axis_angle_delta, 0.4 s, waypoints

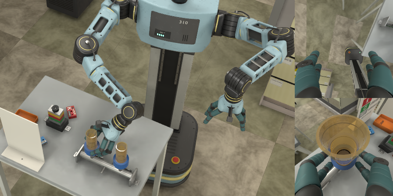R 608 -205 119, 36 -58 -73, -85 -53 0, 57, tips 19 -36 131, 19 37 131, -19 37 131, -19 -36 131. L 522 255 324, 0 0 -100, 0 -100 0, 112, tips 19 66 131, 19 -66 131, -19 -66 131, -19 66 131. Base. Camera 1599 89 1720, -62 -7 -78, -19 98 7

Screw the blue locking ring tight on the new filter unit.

right position: -0.1 -0.3 0.7; rotation: -0.02 -0.05 1.00 48.0; gripper: 6.1; thumb: -0.1 -0.3 0.0; index: 0.0 0.2 0.0; middle: 0.0 0.2 0.0; ring: 0.0 -0.3 0.0
left position: 0.0 0.0 0.0; rotation: 0.63 -0.77 0.00 0.1
base: 0.0 0.0 0.0
